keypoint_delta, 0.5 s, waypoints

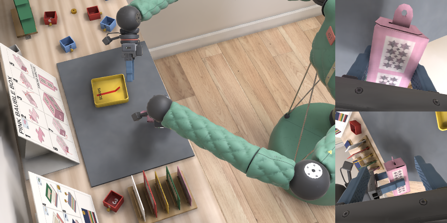R -153 1361 1137, 1 70 -71, -1 71 70, 75. L -44 1451 1043, -1 86 52, -2 -52 85, 56. Base. Camera 1534, -1 81 59, 100 1 0

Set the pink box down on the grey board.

R479454571501494496500502501 L496514554500574380501496373 B500500501
